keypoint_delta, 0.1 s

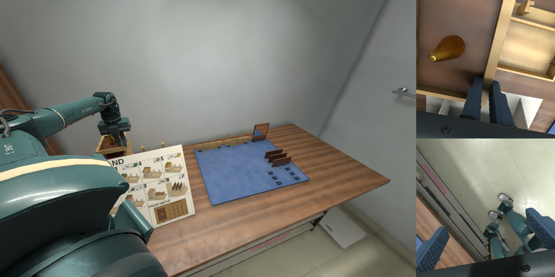R 432 204 -7, 0 100 -1, 0 -1 -100, 110. L -394 409 560, 1 100 0, 94 0 34, 11. Base. Head 40 34. Camera 624, 0 56 83, 100 0 0

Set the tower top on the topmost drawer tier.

R500500500 L493509511487501497508500505 B500500500
